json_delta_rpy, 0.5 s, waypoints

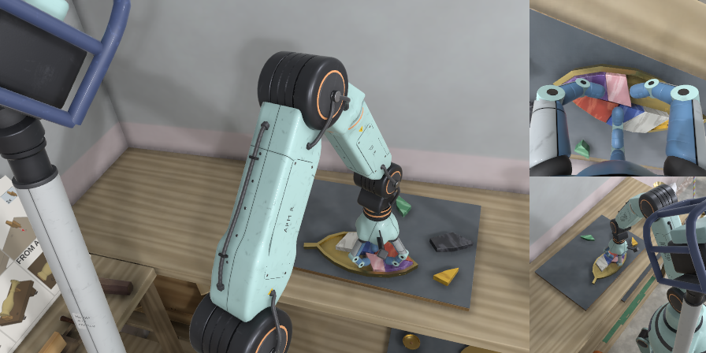R 355 -189 34, 0 0 -100, 35 94 0, 37, tips 0 -28 132, 24 13 133, -21 12 132. Base. Camera -402 -207 900, 74 25 -62, 22 -97 -13

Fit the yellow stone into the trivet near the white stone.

{"arm": {"position": {"x": 0.0, "y": 0.0, "z": 6.0}, "grip": 0.28, "thumb": {"thumb_x": 0.0, "thumb_y": 0.3, "thumb_z": -0.1}, "index": {"index_x": 0.7, "index_y": 0.5, "index_z": 0.0}, "middle": {"middle_x": -2.5, "middle_y": 1.4, "middle_z": -0.1}}, "base": {"forward": -0.1, "left": 0.0, "turn_left": 0.0}}
